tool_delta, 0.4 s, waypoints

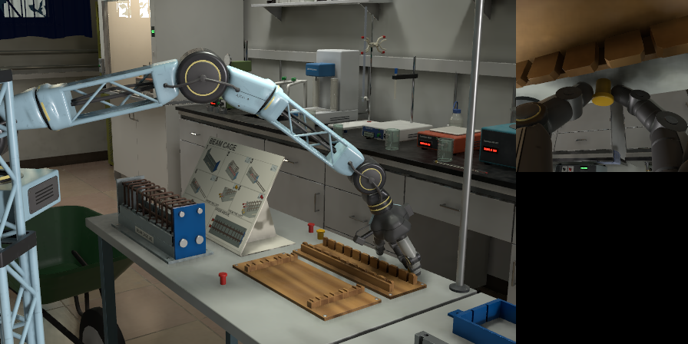R 387 603 1545, 46 88 11, -22 -1 98, 20, tips 0 -22 176, 30 122 159, 0 20 179, -30 123 158. Base. Camera 621, 0 23 97, 100 0 0

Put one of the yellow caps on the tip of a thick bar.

R497500494500500501481t500504499i500498502m500493498r500497503 B500500500
